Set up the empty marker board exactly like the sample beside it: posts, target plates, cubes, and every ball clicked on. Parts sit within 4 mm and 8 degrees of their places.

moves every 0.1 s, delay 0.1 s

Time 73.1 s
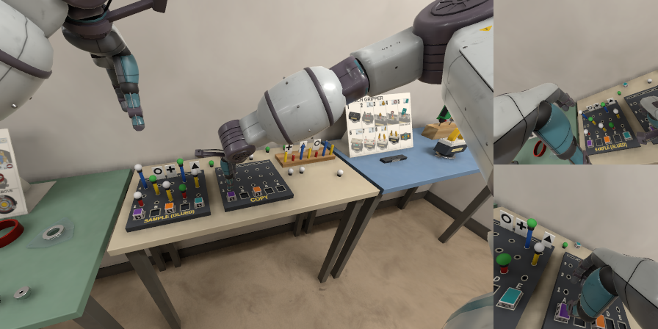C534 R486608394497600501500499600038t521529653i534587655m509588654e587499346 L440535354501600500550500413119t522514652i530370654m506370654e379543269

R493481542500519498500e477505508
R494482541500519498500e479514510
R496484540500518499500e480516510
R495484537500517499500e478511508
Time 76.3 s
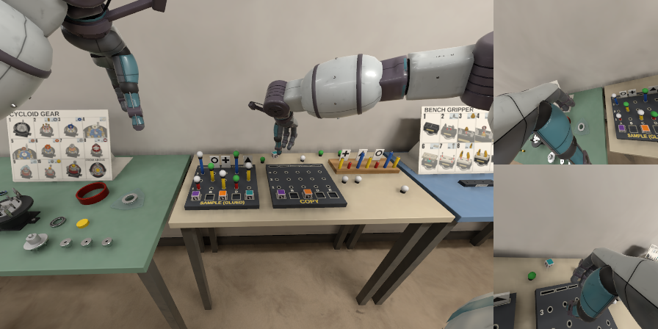C534 R545596423500600500564500577039t521529653i534588655m509588654e618512336 L440535353501600500550499413119t522514652i530370654m506370654e379543270

R530501497500504500500e522508488 B500500519
R527500497500504500500e520509489 B500500517
R524500497500503500500 B500500515
R521500497500503500500 B500500514
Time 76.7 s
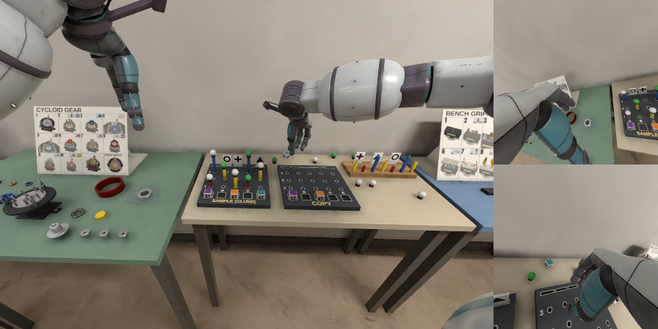C534 R555596422500600500568500573039t521529653i534588655m509588654e626516332 L440535354501600500550499413119t522514652i530370654m506370654e379543269

R518500497 B500500512
R514500497500502499500 B500500509
R510500498 B500500506
R506500499500501500500 B500500504
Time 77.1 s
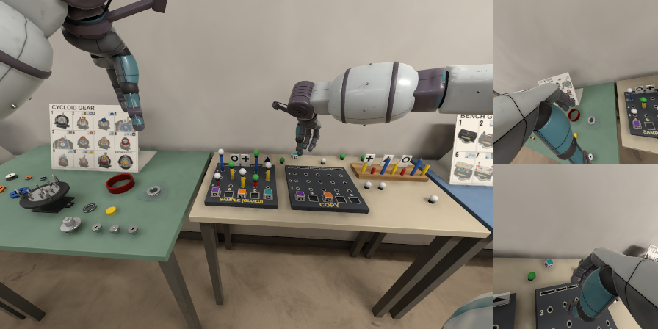C534 R562596420500600500570500571039t521529653i534588655m509588654e631518329 L440535353501600500550499413119t522514652i530370654m506370654e379543269

R504501500
hold
R500500500
hold
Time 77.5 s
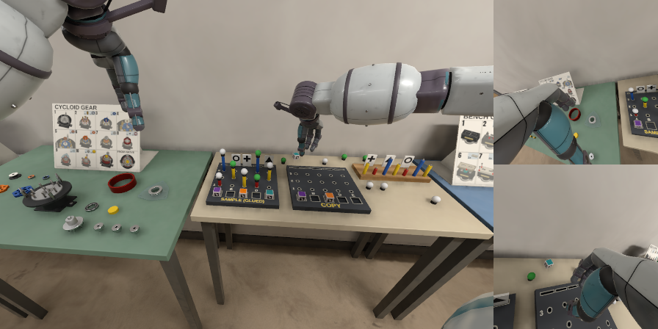C534 R562596420500600500570500571039t521529653i534588655m509588654e631518329 L440535353501600500550499413119t522514652i530370654m506370654e379543269

hold
R501505511500504500500
R502511524500509500500
R502517538500514500500
R501520547500517500500
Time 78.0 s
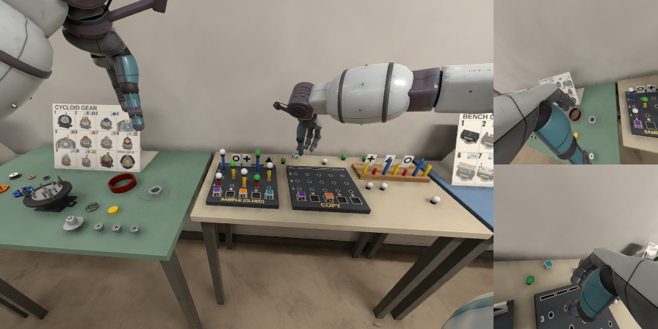C534 R563599427500600500577500564039t521529653i534588655m509588654e622516335 L440535354500600500550500413119t522514652i530370654m506370654e378543269

R502522551500518500500
R502523551501519500500
R503524548501518499500
R502526543501516499500
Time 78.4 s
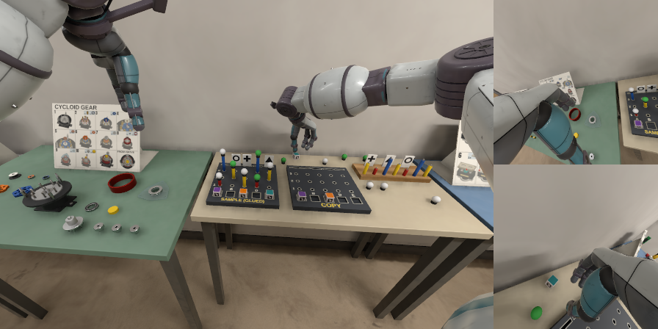C534 R564609449499600499591501541039t521529653i534588655m509588654e598519348 L440535353500600500550499413119t522514652i530370654m506370654e379543269

R502525529502511499500
R501522514502505499500
R501513504
hold
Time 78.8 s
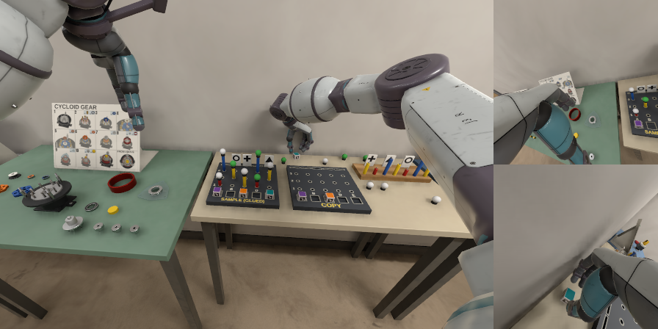C534 R565619459500600499596500528039t521529653i534588655m509588654e586526353 L440535353501600500550499413119t522514652i530370654m506370654e379543268

R501499499501500500500
R500500500
hold
hold
